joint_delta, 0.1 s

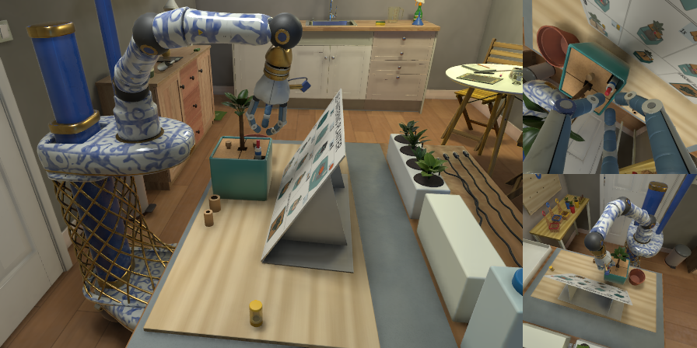R joints -125 -54 -119 59 -35 101 85, 516 -220 232, -21 20 -96, -2 -98 -20, 18, tips 0 -17 146, 15 8 147, -15 9 146. Torso joints 534. Base. Camera 623 -1108 583, -11 87 -48, 99 12 -2

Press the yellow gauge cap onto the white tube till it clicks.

R521531512532499478505501t500500500i500500500m500500500
